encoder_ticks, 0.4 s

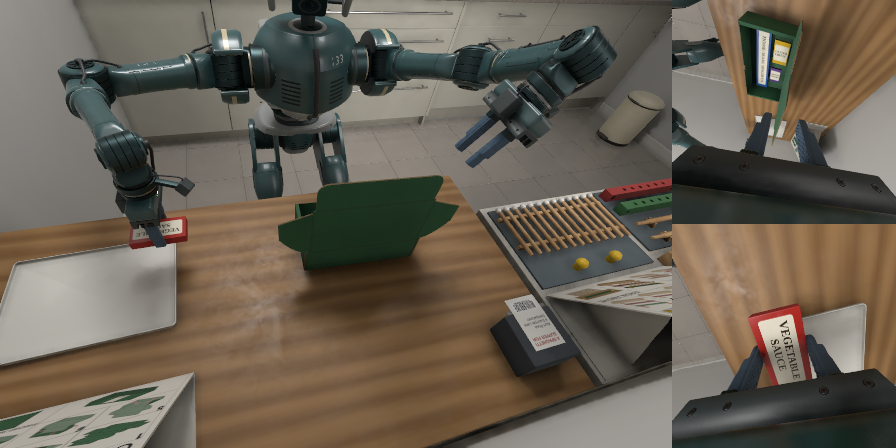R joints 106 71 -100 95 -85 94 -66, 452 -412 120, 2 0 -100, 100 0 2, 57. L joints 112 23 -75 35 117 -111 -65, 570 183 354, -5 -54 -84, 100 -5 -2, 35. Torso joints 244. Base. Camera 957 -220 712, -59 25 -77, 27 96 10
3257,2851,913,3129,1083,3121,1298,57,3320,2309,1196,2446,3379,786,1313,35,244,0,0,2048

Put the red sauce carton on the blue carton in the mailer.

3274,2757,895,3238,1119,3087,1512,49,3322,2308,1196,2443,3379,784,1312,35,242,0,0,2048
